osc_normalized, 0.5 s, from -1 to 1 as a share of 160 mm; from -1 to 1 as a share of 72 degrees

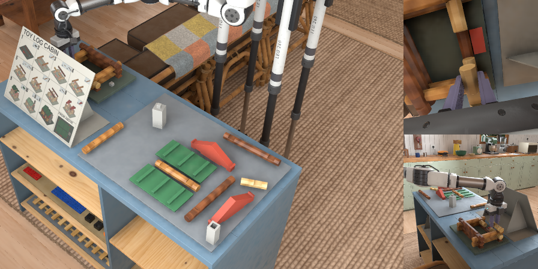R 715 -481 89, 0 2 -100, 100 5 0, 25. Base. Camera 1653 1036 1360, -55 -46 -70, -67 74 5

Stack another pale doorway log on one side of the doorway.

[0.000, 0.003, -0.055, 0.000, 0.000, 0.000, 1.00, 0.000, 0.000, 0.000]
